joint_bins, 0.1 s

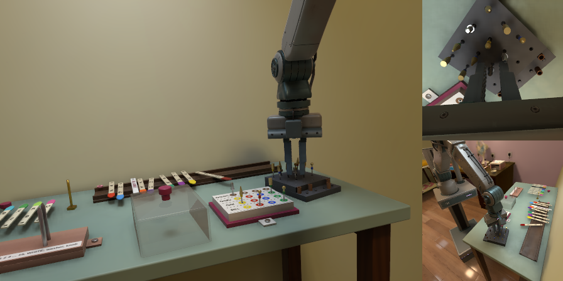R joints -7 50 5 83 -6 48 22, 651 103 49, 0 0 -100, -14 -99 0, 16. Torso joints 561. Camera -25 176 232, 97 16 -16, 15 -99 -8

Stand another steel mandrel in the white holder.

128 128 128 128 128 128 128 37 128
